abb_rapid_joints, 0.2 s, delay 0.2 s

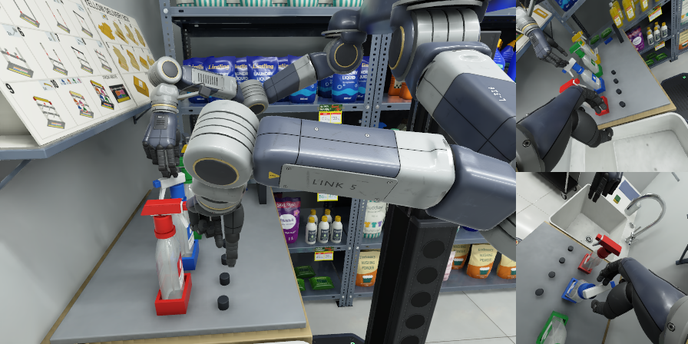R joints 6 68 -53 55 67 -88 -49, 567 -10 318, -1 -23 -97, 6 97 -23, 37, tips 14 20 124, 24 73 125, 6 73 126, -10 41 66, -21 39 59. L joints 79 63 -84 92 97 -81 -67, 416 294 282, 0 0 -100, -24 97 0, 38, tips 15 -20 124, 23 -73 125, 6 -73 125, -10 -41 66, -21 -39 60. Torso joints 826. Base. Camera 383 679 563, -5 -93 -36, -100 5 -1
T_ROB_R: MoveAbsJ [6.4,67.8,-52.9,55.0,67.4,-88.3,-48.6], vmax, fine, tool0;
T_ROB_R: g_MoveTo 37.5;
T_ROB_R: Set_thumb [14.5,20.3,124.3];
T_ROB_R: Set_index [23.8,72.6,125.2];
T_ROB_R: Set_middle [6.3,72.9,125.5];
T_ROB_R: Set_ring [-9.6,40.7,66.5];
T_ROB_R: Set_little [-21.0,39.4,59.2];
T_ROB_L: MoveAbsJ [79.2,62.6,-83.6,92.0,96.6,-81.5,-66.8], vmax, fine, tool0;
T_ROB_L: g_MoveTo 38.0;
T_ROB_L: Set_thumb [15.3,-20.0,124.1];
T_ROB_L: Set_index [23.4,-72.8,125.0];
T_ROB_L: Set_middle [6.0,-73.2,125.4];
T_ROB_L: Set_ring [-9.9,-40.6,66.3];
T_ROB_L: Set_little [-21.2,-39.4,59.8];
Set_torso [826.3];
Set_base [0.0,0.0,0.0];

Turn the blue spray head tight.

T_ROB_R: MoveAbsJ [-1.7,75.6,-55.7,36.2,77.3,-99.9,-95.3], vmax, fine, tool0;
T_ROB_R: g_MoveTo 37.2;
T_ROB_R: Set_thumb [14.6,20.3,124.3];
T_ROB_R: Set_index [23.7,72.7,125.2];
T_ROB_R: Set_middle [6.3,72.6,125.6];
T_ROB_R: Set_ring [-9.7,40.6,65.9];
T_ROB_R: Set_little [-20.7,39.4,59.2];
T_ROB_L: MoveAbsJ [79.2,62.8,-83.5,92.1,96.7,-81.6,-66.6], vmax, fine, tool0;
T_ROB_L: g_MoveTo 37.9;
T_ROB_L: Set_thumb [15.6,-20.6,124.3];
T_ROB_L: Set_middle [6.0,-73.3,125.4];
T_ROB_L: Set_ring [-10.0,-40.6,66.5];
T_ROB_L: Set_little [-20.9,-39.5,59.8];
Set_torso [824.8];
